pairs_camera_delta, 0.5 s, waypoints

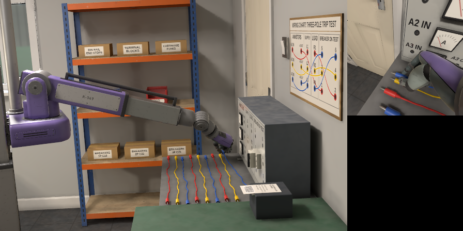R 227 163 2159, 0 76 65, 100 -2 3, 0, tips 16 36 121, 17 59 122, 7 34 78, -8 30 70, -17 31 63. Base. Camera 1391, -5 -98 -18

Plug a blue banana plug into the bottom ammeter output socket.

position x=-12 y=+4 z=+3 rotation rx=+0.0 ry=+0.1 rz=+0.1 grip=+1 thumb thumb_x=+1 thumb_y=+4 thumb_z=-1 index index_x=+0 index_y=-4 index_z=-1 middle middle_x=+0 middle_y=+0 middle_z=+0 ring ring_x=+0 ring_y=+0 ring_z=-1 little little_x=+1 little_y=+0 little_z=+1 | base forward=-1 left=+1 turn_left=+0.0
